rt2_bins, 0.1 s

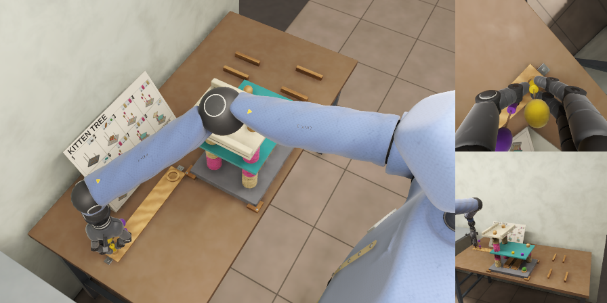R 809 259 50, 0 1 -100, 65 76 1, 3, tips 0 -13 175, 15 14 177, -15 10 177. Base. Camera 112 474 1501, 37 -42 -83, -76 -65 -1

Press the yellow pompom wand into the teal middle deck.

0 128 128 129 128 128 128 255 128 128 128 128 128 128 128 128 128 128 128 128
